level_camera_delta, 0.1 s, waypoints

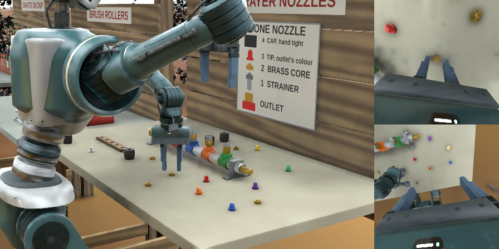R 79 183 1379, 0 100 0, 53 0 -85, 110. L -44 470 1577, 1 100 0, -99 1 12, 33. Base. Camera 499, 0 21 98, 100 0 0

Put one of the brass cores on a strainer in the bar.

L500511501500500500500 B500500500
